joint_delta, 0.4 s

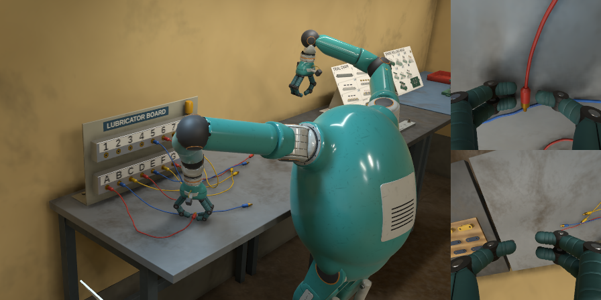R joints 105 77 -63 98 108 -106 -41, 451 -278 303, 5 0 -100, 1 100 0, 24, tips 0 -21 129, 12 20 130, -12 20 130. L joints 81 104 -100 130 84 -48 -99, 310 372 0, 8 -12 -99, 78 63 -1, 23, tips 0 21 129, 12 -19 129, -12 -19 130. Torso joints 473. Base. Camera -936 1337 861, 70 -61 -36, -64 -76 5

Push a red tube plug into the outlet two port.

R501499500499500499501499t500500500i500500500m500500500 L498499498499497503500498t500497501i500501502m500502500 B500500500
